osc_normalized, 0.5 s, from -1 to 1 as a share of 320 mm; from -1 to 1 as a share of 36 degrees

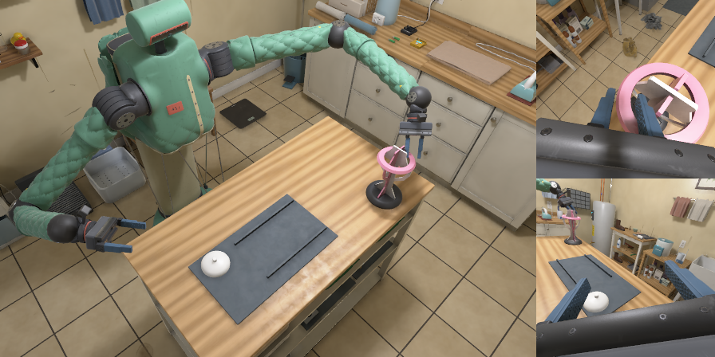R 582 -478 1169, 74 67 -9, 64 -66 40, 110. L 947 460 1123, 46 -51 -72, -86 -44 -23, 31. Base. Camera 1281 -617 2124, -47 46 -75, 69 72 1

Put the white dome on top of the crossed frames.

[0.000, 0.000, 0.000, 0.000, 0.000, 0.000, -1.00, 0.043, -0.202, 0.206, -0.021, 0.041, 0.067, 0.44, 0.000, 0.000, 0.000]
